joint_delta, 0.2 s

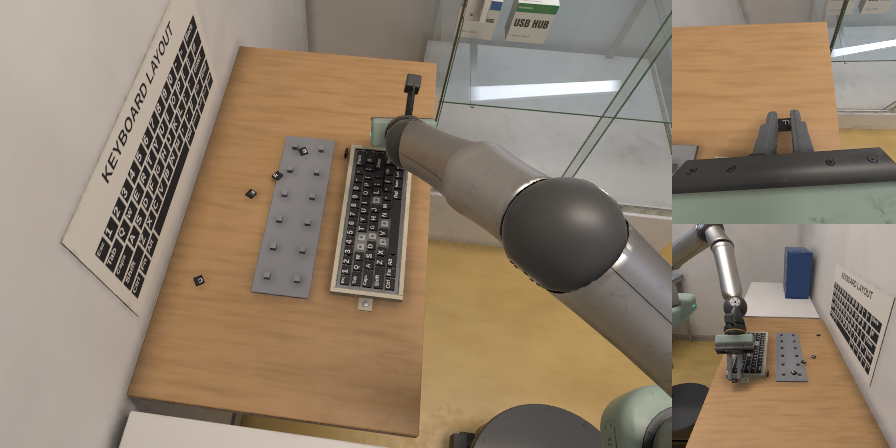R joints 19 56 -35 89 136 -11 93, 485 -553 891, 7 -74 -67, -100 -10 0, 15. Torso joints 521. Base. Camera 514 108 1652, 7 -49 -87, -99 -13 -1

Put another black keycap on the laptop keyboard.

R466492449558462614493485 B500500500
